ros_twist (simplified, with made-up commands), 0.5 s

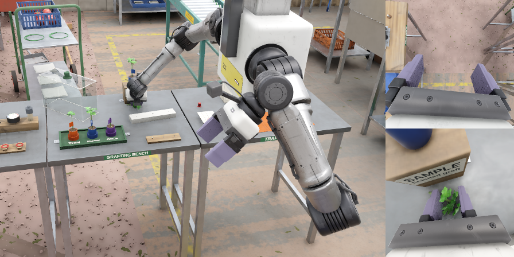R 307 -702 32, -6 -64 -76, -100 8 0, 33. L 301 482 527, 70 -1 -71, -9 -99 -7, 94. Camera 547 1211 1020, -23 -83 -51, -97 24 5

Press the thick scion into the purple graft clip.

right_twist: {linear: {x: 0.043, y: 0.052, z: 0.064}, angular: {x: 0.00, y: 0.00, z: 0.44}}
right_gripper: {position: 0.030}
left_twist: {linear: {x: 0.000, y: 0.000, z: 0.000}, angular: {x: 0.00, y: 0.00, z: 0.00}}
left_gripper: {position: 0.094}
